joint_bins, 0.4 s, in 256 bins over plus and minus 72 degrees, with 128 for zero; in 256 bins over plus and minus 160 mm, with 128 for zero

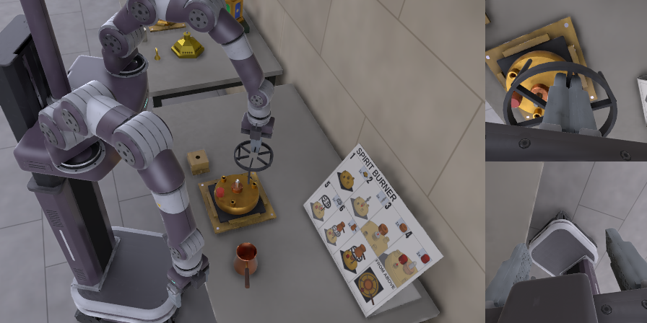R joints 31 47 25 96 -1 13 3, 381 -381 138, 0 0 -100, -55 -84 0, 86. L joints -11 40 31 78 -1 31 -82, 487 105 191, 0 1 -100, 100 -7 0, 4. Torso joints 868. Base. Camera 546 -894 1222, -7 67 -74, 99 15 5

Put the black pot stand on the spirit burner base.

128 128 128 128 128 128 129 233 116 122 133 136 129 121 140 0 128 128 128 128
